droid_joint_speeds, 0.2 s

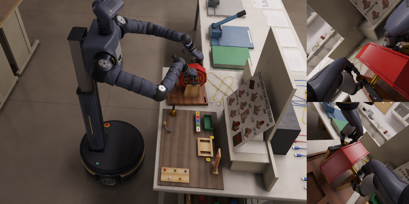R joints 70 9 -86 83 42 -64 52, 568 100 177, 0 0 -100, 88 48 0, 9, tips 15 30 124, 15 63 125, 7 44 66, -10 41 58, -21 40 53. L joints 47 45 -48 92 48 -64 22, 617 255 178, -1 1 -100, -97 24 2, 8, tips 16 -30 124, 15 -63 125, 6 -44 67, -9 -40 59, -21 -40 54. Torso joints 757. Base. Camera 425 -1412 1535, -4 69 -73, 100 8 2

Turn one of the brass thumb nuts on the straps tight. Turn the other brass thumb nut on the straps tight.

[-0.14, -0.39, 0.11, -0.14, -0.63, -1.13, 1.61, 1.00, 0.000, 0.000, 0.000, 0.000, 0.000, 0.000, 0.000, 0.000, -0.007, 0.000, 0.000, 0.000, -0.002, 0.005, -0.005, 0.28, 0.08, -0.20, -0.56, 1.60, 0.32, -2.45, 1.00, -0.005, 0.001, 0.001, 0.000, 0.000, 0.000, 0.000, 0.000, -0.009, -0.004, -0.005, -0.008, -0.002, -0.004, -0.006, 0.000, 0.000, 0.000, 0.00]
